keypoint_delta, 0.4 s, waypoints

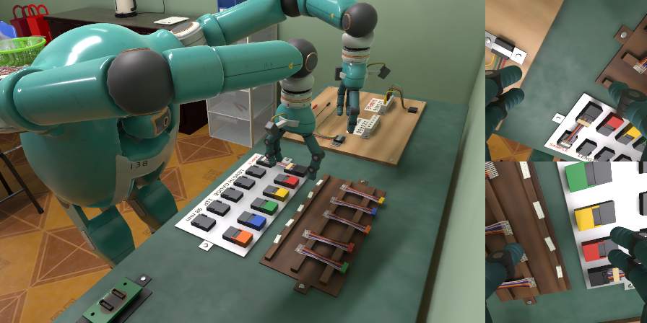R 93 432 657, 0 100 -1, -73 1 68, 79, tips 0 -49 145, 12 48 147, -12 48 147. L 248 403 820, 0 100 -1, -8 -1 -100, 79, tips 0 49 145, 12 -48 146, -12 -48 146. Base. Camera 532, -2 54 84, 100 4 0

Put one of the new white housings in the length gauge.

R506507507510500503491500496t500500500i500500500m500500500 L500500500499500495500500504t500500500i500500500m500500500 B500500500
